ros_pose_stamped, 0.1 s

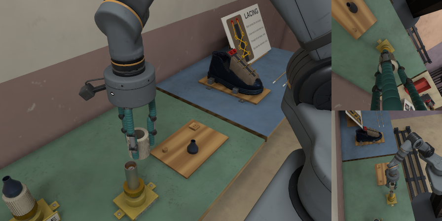R 457 37 214, 0 0 -100, -100 -9 0, 49. Camera 110 302 620, 56 -59 -58, -74 -68 -2
pose: {position: {x: 0.4568, y: 0.0366, z: 0.2139}, orientation: {x: 0.739, y: -0.674, z: 0.002, w: 0.001}}
gripper: {position: 0.0488}

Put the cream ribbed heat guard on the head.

pose: {position: {x: 0.4573, y: 0.0468, z: 0.2088}, orientation: {x: 0.741, y: -0.671, z: 0.001, w: -0.002}}
gripper: {position: 0.0409}
